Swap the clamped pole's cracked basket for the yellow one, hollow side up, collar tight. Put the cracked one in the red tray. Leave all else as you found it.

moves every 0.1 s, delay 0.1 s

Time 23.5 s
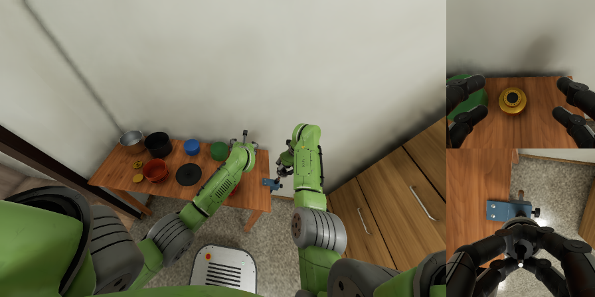C552 R570660343500600500600500497000t519498646i518506646m482505646r482494645e553605268 L522646371517561577598500479074t518545647i518455646m482455646r482545646e460616266 E509552

Rt500505497i500490496m500490496r500509496
R499499499500501500500t500498499i500498498m500498498r500502498
R499499499500502500500t499489500i500507500m500507500r500494500
R499499499500506500500t499487501i500510501m500510501r500491501
R499498499500524499500t499487502i500511502
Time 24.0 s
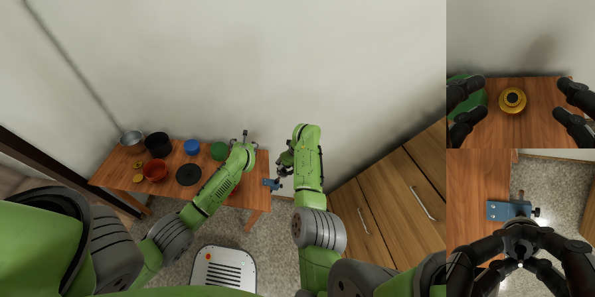C552 R570661343500600500600500496000t519495645i518506645m482507645r482492645e553605268 L522646371517561577598500479074t518545647i518455646m482455646r482545646e460616266 E509552

R500499499500544499500m500508501
R500499499500553500500t500499500i500503500m500503500
R500499499500554500500i500500499m500501500
R499499499500555500500i500499500m500499500
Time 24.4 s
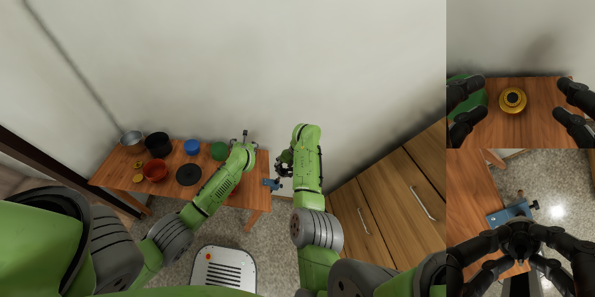C552 R571660343500600500582500443018t518483647i518517647m482517647r482485646e553608269 L522646371517561577598500479074t518545647i518455646m482455646r482545646e460616266 E509552

R499500499500555500500
R499500499500555500500
R500499499500555500500
R499499499499555500500
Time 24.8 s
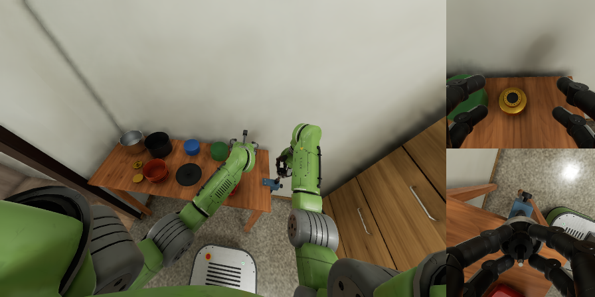C552 R571660343500600500513500401016t518484646i518516647m482516647r482485646e553613269 L522646371517561577598500479074t518545647i518455646m482455646r482545646e460616266 E509552

R499500499499555500500
R499500499500554499500
R500499499500554499500
R499499499500555500500
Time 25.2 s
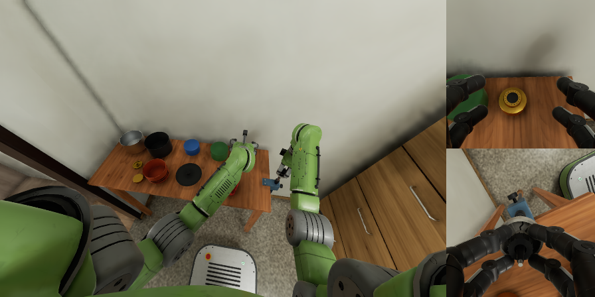C552 R570660343500600500435500424016t518484646i518516647m482516647r482485646e553617270 L522646371517561577598500479074t518545647i518455646m482455646r482545646e460616266 E509552

R499499499500555500500
R499499499499555500500e501502502
R500499499500555500500
R500499499500554500500e501499501 Le500500501
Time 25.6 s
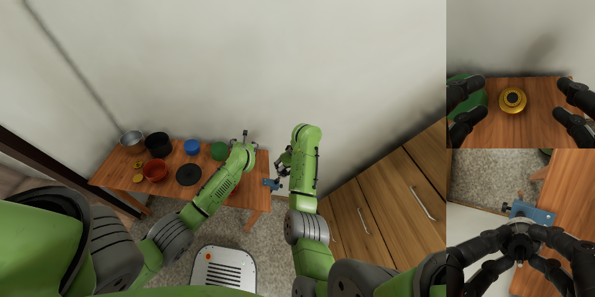C552 R570661343500600500400500497016t518484646i518516647m482516647r482485646e553621271 L522646371517561577598500479074t518545647i518455646m482455646r482545646e460616266 E509552

R499500499500555500500e500498502
R499500499500555500500e500500502
R499499499500555500500e500500502
R500498499500555500500e500499502
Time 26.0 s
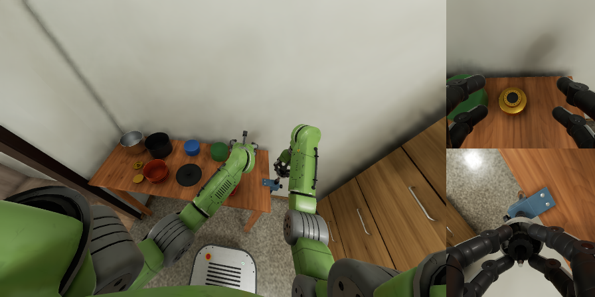C552 R570662343500600500431500572016t518484646i518516647m482516647r482485646e553622271 L522647371517561577598500479074t518545647i518455646m482455646r482545646e460617266 E509552

R500499499500555500500t500502500i500497500m500497500r500502500e500500501
R500500499500555500500t500504500i500495500m500495500r500504500e500500501
R499499499500555500500t500504500i500495500m500495500r500504500e500499501
R499499499500554500500t500504500i500495500m500495500r500504500
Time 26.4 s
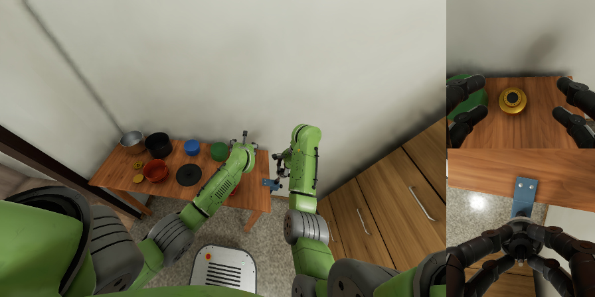C552 R571661343500600500507500600012t518486646i518513647m482514647r482486646e554621271 L522647371517561577598500479074t518545647i518455646m482455646r482545646e460617266 E509552

R499499499500551499500t500504500i500495500m500495500r500504500e500505503
R500499499500532499500t500504500i500495500m500495500r500504500
R499499499500510500500t500504500i500495500m500494500r500505500
R499499499500500500500t500505500r500505500
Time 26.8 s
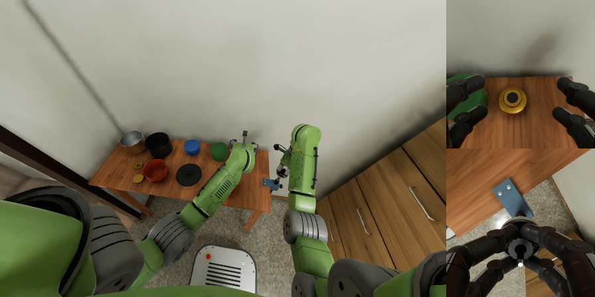C552 R571661343500600500568500573001t518491646i518508647m482509647r482491647e554623272 L522647371517562577598500479074t518545647i518455646m482455646r482545646e460617266 E509552

R500500499500494500500t500502499i500496498m500496498r500503499
R499500499500475500500t500506497i500490495m500490495r500509496
R499500499500456500500t500508496i500487494m500488494r500512494
R499499499501447500500m500488495
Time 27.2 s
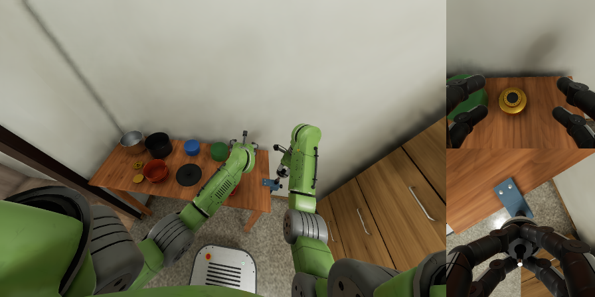C552 R571661343500600500556500583000t519493646i518506647m482506647r482493647e553622272 L522647371517561577598500479074t518545647i518455646m482455646r482545646e460617266 E509552

R499499498501445501500t500508497i500486494m500487495r500512495
R499499498500445500500t500508496i500485493m500486494r500514494
R499499499500445500500t500509496i500484493m500486493
R499499499500445500500
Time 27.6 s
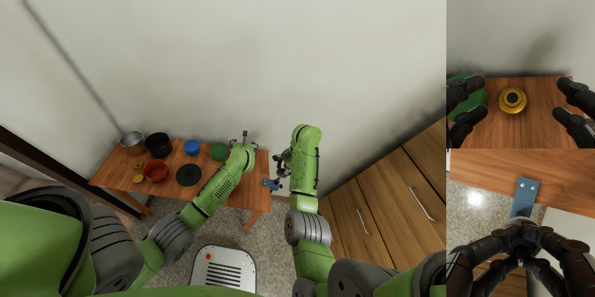C552 R570661343500600500478500598000t519494646i518506647m482505647r482493646e553619270 L522647371517561577598500479074t518545647i518455646m482455646r482545646e460617266 E509552

R499499498500445500500
R499499498500445500500
R499499499500445500500
R499499499500445500500
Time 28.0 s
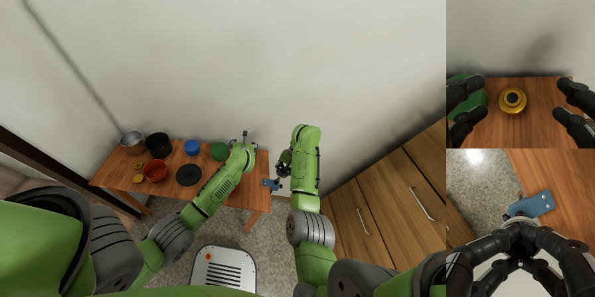C552 R570661343500600500413500549000t519494646i518506647m482502645r482495646e553615269 L522647371517561577598500479074t518545647i518455646m482455646r482545646e460617266 E509552

R500499498501445500500
R500499498501445500500
R500499499500445500500
R500499499500445500500
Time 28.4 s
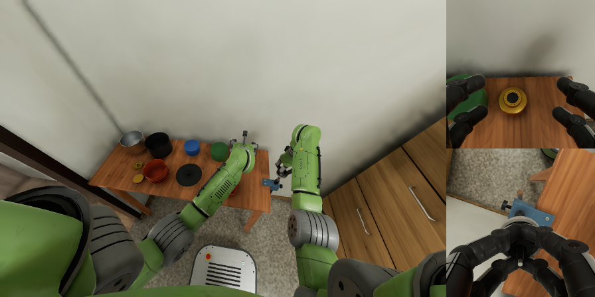C552 R570661343500600500405500468000t519494646i518506647m482502645r482495646e553611269 L522647371517561577598500479074t518545647i518455646m482455646r482545646e460617266 E509552

R500499499501445500500
R500499499501445500500e500499500
R500499499500445500500e500503502
R500499499500445500500
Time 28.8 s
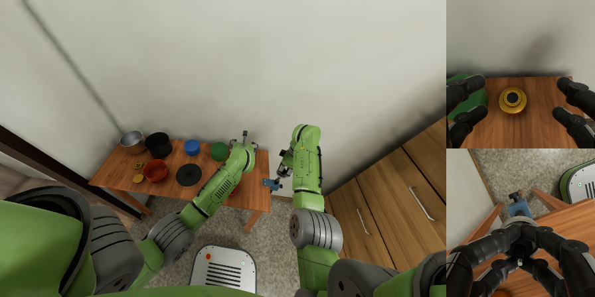C552 R570661343500600500460500408000t519494646i518506647m482502645r482495646e553608268 L522646371517561577598500479074t518545647i518455646m482455646r482545646e460617266 E509552

R500499499500445500500
R500499499501445500500
R499499499501445500500
R499499499500445500500
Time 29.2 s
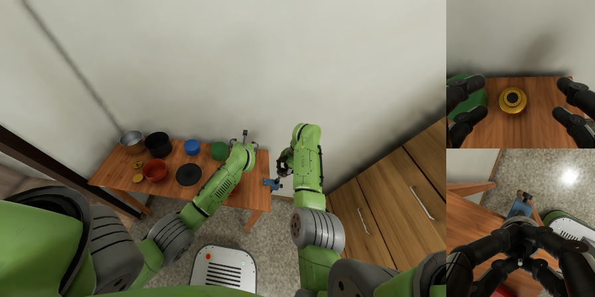C552 R571660343500600500541500409000t519494646i518506647m482502645r482495646e553606268 L522645371517561577598500479074t518545647i518455646m482455646r482545646e460616266 E509552

R499499500500445500500
R499499500500445501500
R499499499500449501500
R499499499500468500500
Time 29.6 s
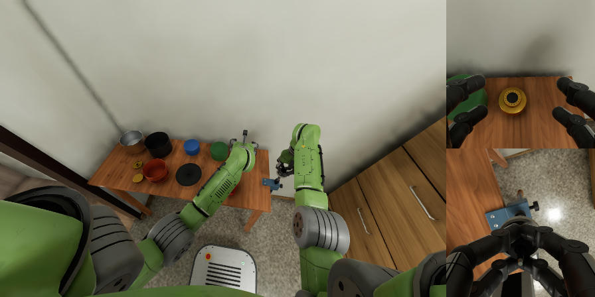C552 R570660343500600500595500469000t519494646i518506647m482502645r482495646e553602268 L522645371517561577598500479074t518545647i518455646m482455646r482545646e460616266 E509552

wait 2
R499499499500500500500
hold
Rt499508496i500485493m500489495
Rt499504498i500491495m500495497r500507496e500506501 Le500499501
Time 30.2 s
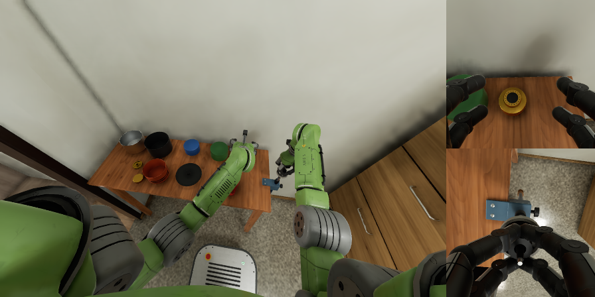C552 R571660343500600500600500497000t519494646i518506647m482502645r482495646e553601268 L522645371517561577598500479074t518545647i518455646m482455646r482545646e460616266 E509552

R499499499500501500500t499496500i500502498m500505500r500497499
R499499499500502500500t500491500i500509499m500513501r500490500
R499499499500506500500t500491501i500510500m500514502r500489501
R499499499500524500500t500492501i500510501m500513502r500489502
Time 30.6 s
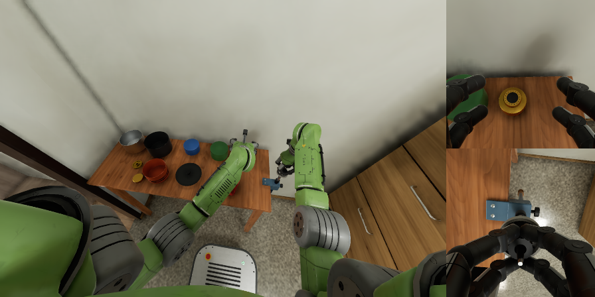C552 R570659343500600500600500496001t519491646i518508646m482505645r482493645e553602268 L522645371517562577598500479074t518545647i518455646m482455646r482545646e460615266 E509552

R500499499500544500500t500497501r500495501
R500499499500553500500t500499500i500501500m500501500r500499500
R500500499500555499500
R499500499500555499500
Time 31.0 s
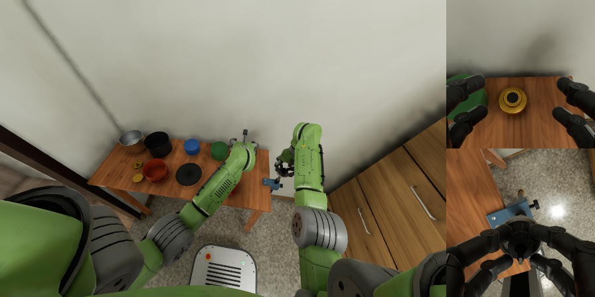C552 R571659343500600500582500443018t519484647i518517647m482517647r482483647e553605268 L522645371517561577598500479074t518545647i518455646m482455646r482545646e460615266 E509552

R499499499500555500500i500499500
R499499499500555500500m500499500
R500499499500555500500
R499500499500554500500
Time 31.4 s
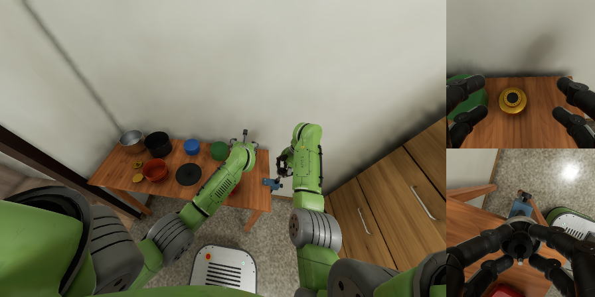C552 R571659343500600500513500401016t519484647i518516647m482516647r482484646e553610269 L522645371517561577598500479074t518545647i518455646m482455646r482545646e460615266 E509552

R499500499499554500500
R500499500499555500500
R500499500500555499500
R499499499500555499500
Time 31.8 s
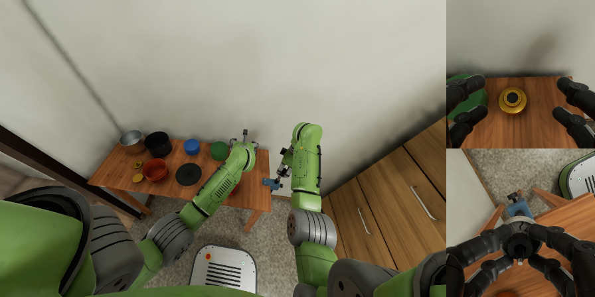C552 R571659343499600500435499424016t519484647i518516647m482516647r482484646e553614270 L522645371517561577598500479074t518545647i518455646m482455646r482545646e460615266 E509552

R499499499500555500500
R499499499500555500500
R500499499500555500500e501504502
R500500499500554500500
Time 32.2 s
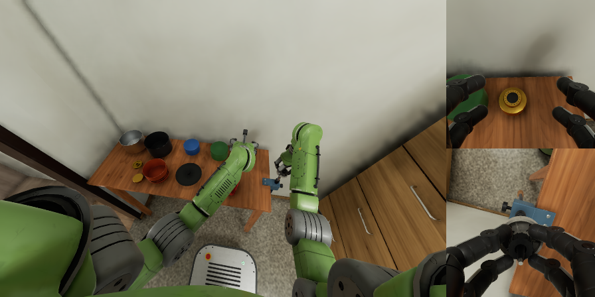C552 R570659343500600500400500497016t519484647i518516647m482516647r482484646e553619271 L522645371517561577598500479074t518545647i518455646m482455646r482545646e460615266 E509552

R499500499500554500500e500501502
R499499499500555500500e500497501 Le501502501
R499499499500555500500
R499500499500555500500e501501501 Le500503501
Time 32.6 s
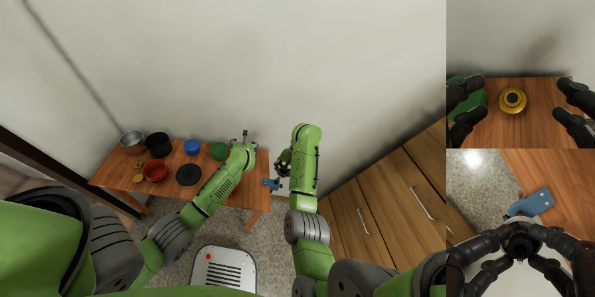C552 R570660343500600500431500572016t519484647i518516647m482516647r482484646e553620271 L522646371517561577598500479074t518545647i518455646m482455646r482545646e460616266 E509552

R500499499500555500500t500503500i500497500m500497500r500502500e500498502
R500499498500555500500t500505500i500495500m500495500r500505500e500499501
R499499499500554500500t500505500i500495500m500495500e500501502
R499499499500555500500t500505500i500495500m500494500r500505500e500501502
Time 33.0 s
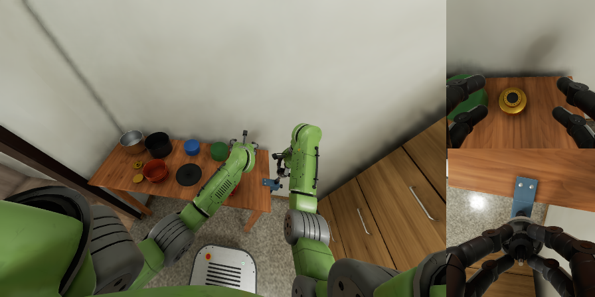C552 R571660343500600500507500600011t519487647i518514647m482513647r482486647e553621271 L522646371517561577598500479074t518545647i518455646m482455646r482545646e460617266 E509552

R500499499500551500500t500505500i500495500m500494500r500505500
R500499499500531500500t500505500i500495500m500494500r500505500
Rt500505500i500495500m500500499r500505500
Rt500502499i500498499m500497498r500502499
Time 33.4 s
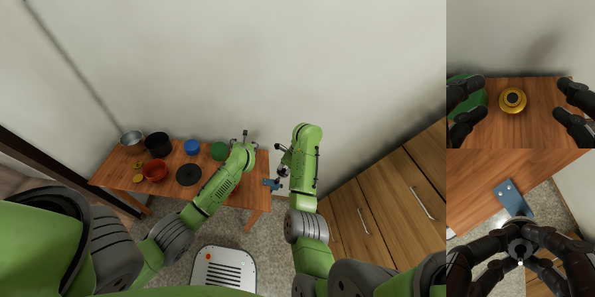C552 R571660343500600500568500573000t519492647i518508647m482508647r482491647e554621272 L522645371517561577598500479074t518545647i518455646m482455646r482545646e460617266 E509552

R499500499500495500500t500506497i500492496m500490496r500508496
R499500499500475500500t500509496i500487494m500485495r500512495
R499499499500455500500t500510495i500485493m500484493r500514493
R499499499501447500500r500514494
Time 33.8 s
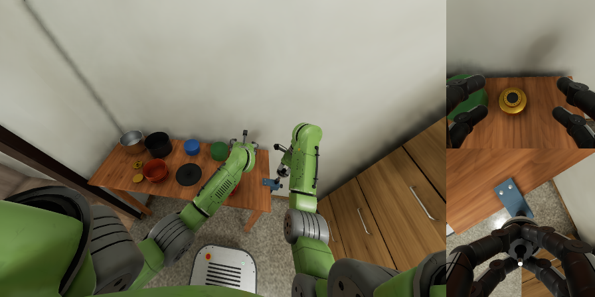C552 R571660343500600500556501583000t519495646i518507646m482505646r482493646e554621272 L522646371517561577598500479074t518545647i518455646m482455646r482545646e460617266 E509552

R499498499501445500500t499506497
R499498498500445500500
R499498498500445500500m500489495
R499498499500445500500
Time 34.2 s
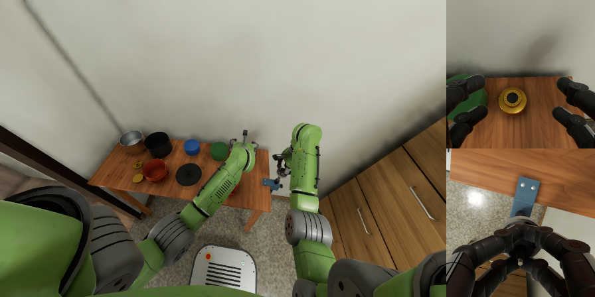C552 R571660343500600500478500598000t519498645i518505646m482502645r482496646e553617270 L522646371517561577598500479074t518545647i518455646m482455646r482545646e460617266 E509552

R499499499500445500500
R499499499500445500500
R499498498501445500500
R500499498500445500500
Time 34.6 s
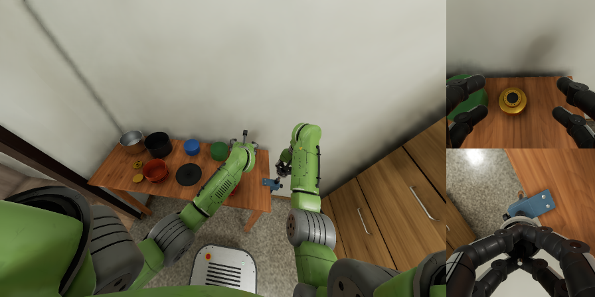C552 R570660343500600500413500549000t519498645i518505646m482502646r482495646e553614270 L522646371517561577598500479074t518545647i518455646m482455646r482545646e460617266 E509552

R500499499500445500500
R500498499500445500500i500487494
R500498499500445500500
R500499499500445500500
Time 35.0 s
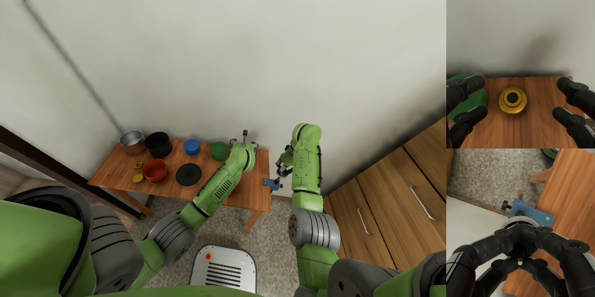C552 R571660343500600500405500468000t519498645i518505646m482502646r482495646e553610269 L522646371517561577598500479074t518545647i518455646m482455646r482545646e460617266 E509552

R500499499500445500500e500499500
R500499499500445500500e500504501 Le500497501
R500499499501445500500
R500499499501445500500e500499500
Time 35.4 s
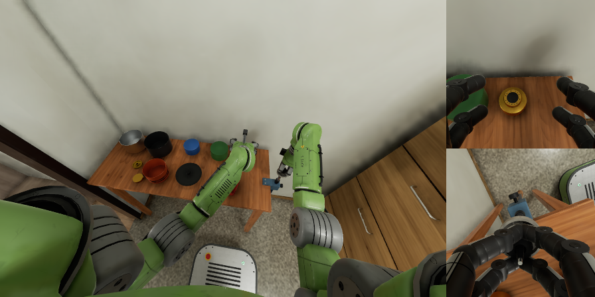C552 R571659343500600500460500408000t519498645i518505646m482502646r482495646e553608269 L522645371517562577598500479074t518545647i518455646m482455646r482545646e460616266 E509552

R500499499500445500500e500500501
R499499500500445500500e501500502
R499499500500445500500e500500501
R499499499500445500500e500501501
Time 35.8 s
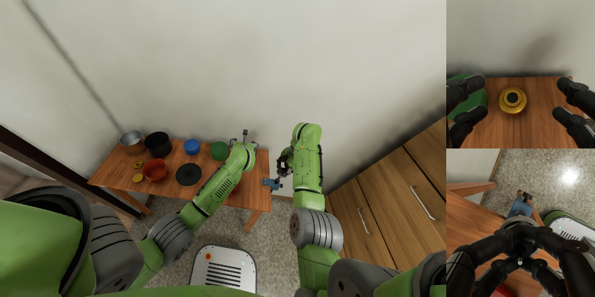C552 R571659343500600500541500409000t519498645i518505646m482502646r482495646e553608269 L522645371517561577598500479074t518545647i518455646m482455646r482545646e460616266 E509552

R499499499500445501500e500501500
R499499499500445501500
R499499499501449500500
R499499499501468500500
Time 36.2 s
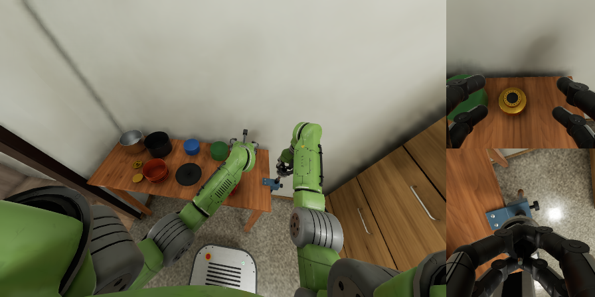C552 R570659343500600499595500469000t519498645i518505646m482502646r482495646e553607269 L522645371517561577598500479074t518545647i518455646m482455646r482545646e460616266 E509552

R499499499500488500500
hold
hold
R499499499500501500500
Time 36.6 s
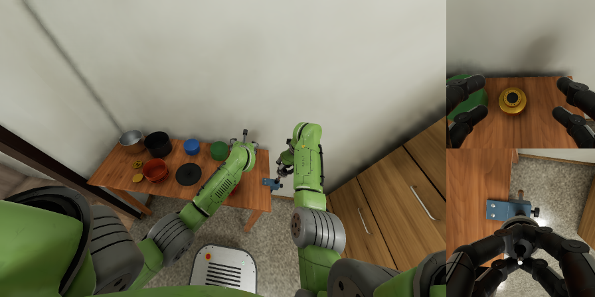C552 R571659343500600500600500498000t519498645i518505646m482502646r482495646e553606268 L522645371517561577598500479074t518545647i518455646m482455646r482545646e460616266 E509552

R499499499500502500500t499502498i500493496m500495496r500507496
R499499499500502500500t499493500i500503499m500505499r500497499
R499499499500505500500t499487502i500510501m500513501r500490501
R499498499500524500500t499486502i500512501m500514502r500489501
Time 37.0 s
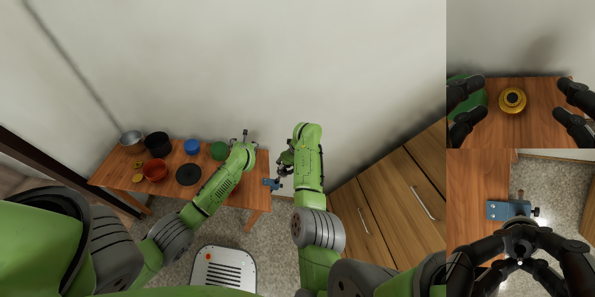C552 R571659343500600500600500496000t519497644i518505645m482503645r482495645e553606268 L522645371517561577598500479074t518545647i518455646m482455646r482545646e460616266 E509552

R499498499500544500500t500489502i500512501m500513502r500489502
R499499499500553500500t500496501i500507501r500495501
R500500499500555499500t500501500i500501500m500501500r500499500
R500500499500555499500
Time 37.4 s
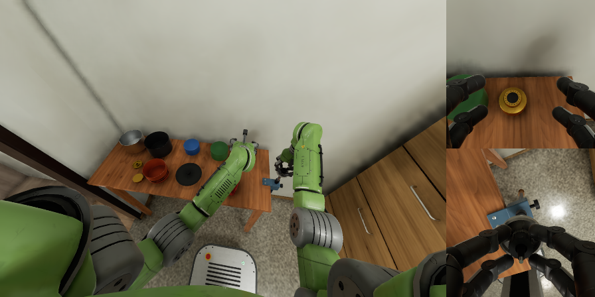C552 R570659343499600500583500444019t518482647i518517646m482517647r482484647e553609269 L522645371517561577598500479074t518545647i518455646m482455646r482545646e460616266 E509552

R499500499500555500500i500498500
R499499499500555500500m500499500
R499499499500555500500
R499499499499555500500
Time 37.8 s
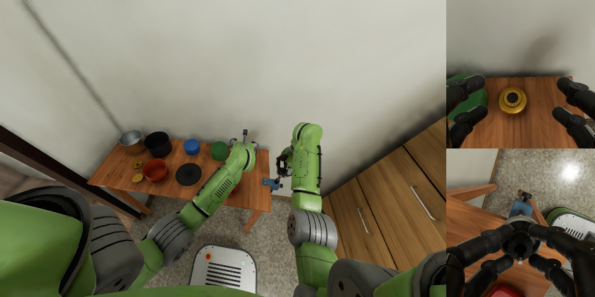C552 R570659343500600500513500401016t518484647i518516647m482516646r482484646e553614269 L522645371517561577598500479074t518545647i518455646m482455646r482545646e460616266 E509552

R500499499499555500500
R500499500500555500500
R499500499500555500500
R499499499500555500500e500502502
